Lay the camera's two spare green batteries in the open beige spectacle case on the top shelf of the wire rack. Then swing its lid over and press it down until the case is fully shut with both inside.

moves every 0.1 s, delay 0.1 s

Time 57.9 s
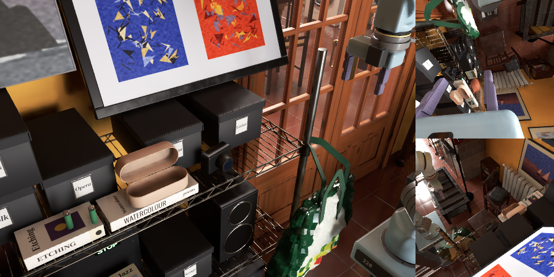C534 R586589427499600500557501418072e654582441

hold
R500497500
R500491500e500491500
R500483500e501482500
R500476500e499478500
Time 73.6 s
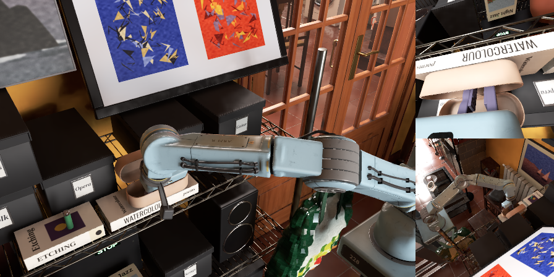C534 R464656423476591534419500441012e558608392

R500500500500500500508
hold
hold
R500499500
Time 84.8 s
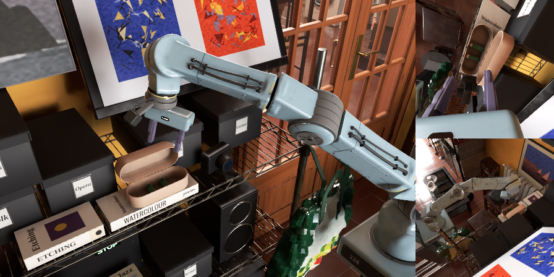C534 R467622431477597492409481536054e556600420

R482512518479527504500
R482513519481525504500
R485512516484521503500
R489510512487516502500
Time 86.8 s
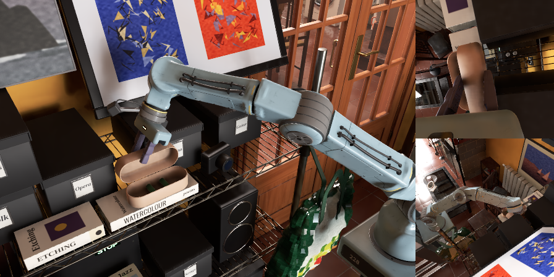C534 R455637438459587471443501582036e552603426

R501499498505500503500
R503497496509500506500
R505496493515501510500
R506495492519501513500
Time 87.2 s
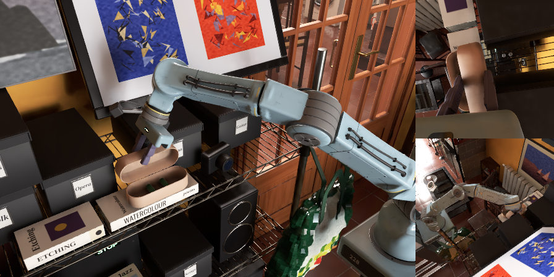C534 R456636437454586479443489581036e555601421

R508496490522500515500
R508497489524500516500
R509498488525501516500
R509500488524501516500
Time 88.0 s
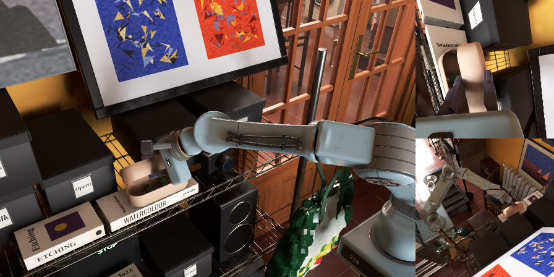C534 R462634428420553527465421550036e577595382

hold
R500501499501500501500
hold
R500500499499500499500
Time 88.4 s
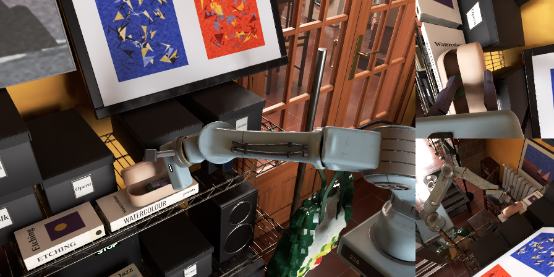C534 R463635427418548530468417546049e579595379

R501500497495500496500
R503501496491500494500
R504503494489500493500
R505504493489500492500
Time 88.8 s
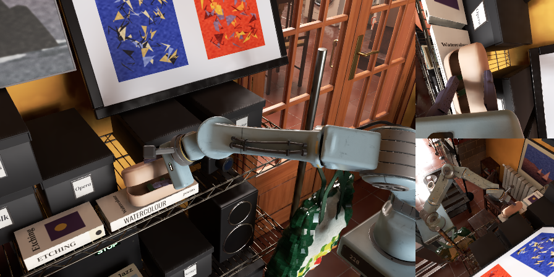C534 R464635425421556526463424553049e579595379

R505506492489500492500
R504506493490500494500
R504506495492500495500
R503505495494499496500
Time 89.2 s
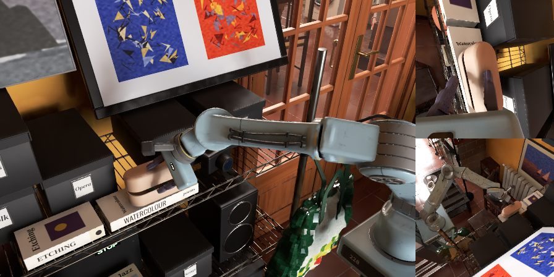C534 R466637422428567516456437564049e578594382

R502504496496499497500
R501504498498500498500
R500504499499500499500
R500504500
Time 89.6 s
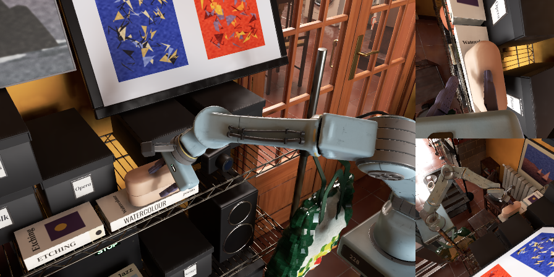C534 R467639421431571513453442567049e578593384

hold
hold
R501495499
R504485496500500499515
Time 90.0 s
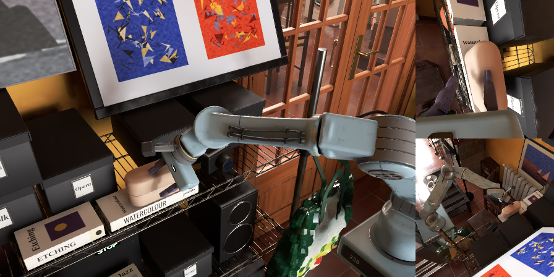C534 R467639421430571512453442567049e578593384

R513477489
R524476482
R529479479
R528483480
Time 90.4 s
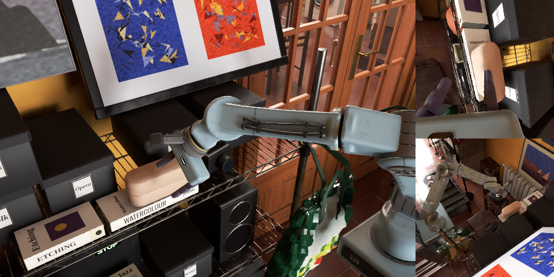C534 R474630415431571512453443567064e585589381

R522488484
R514493490
R506497496
hold
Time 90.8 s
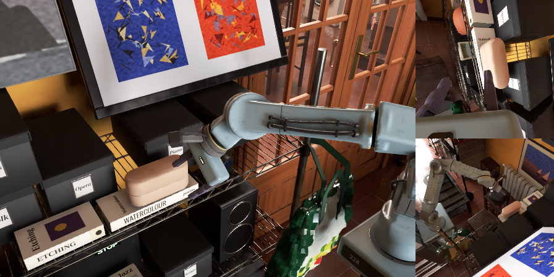C534 R482625409431571512453442567064e596585378

hold
hold
hold
hold
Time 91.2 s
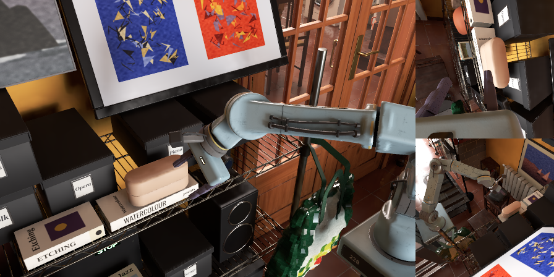C534 R483625409431571512453442567064e596585377

hold
hold
hold
hold
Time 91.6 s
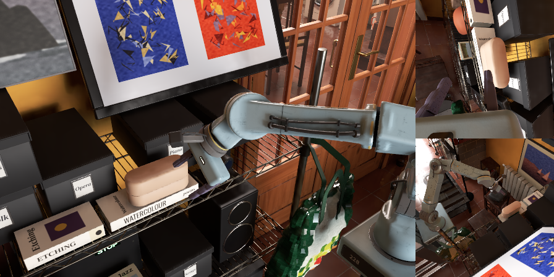C534 R483625409431571512453442567064e596585377

hold
hold
hold
hold
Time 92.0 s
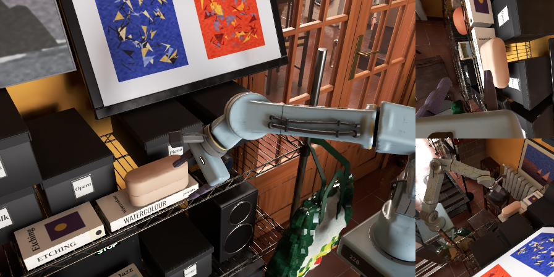C534 R483625409431571512453442567064e596585377

hold
hold
hold
hold
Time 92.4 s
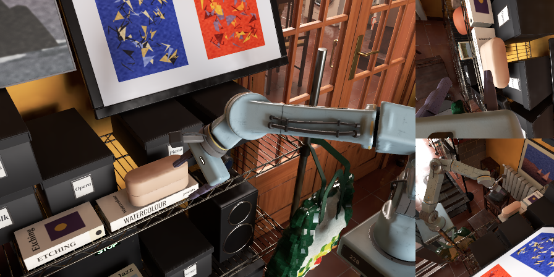C534 R483625409431571512453442567064e596585377

done
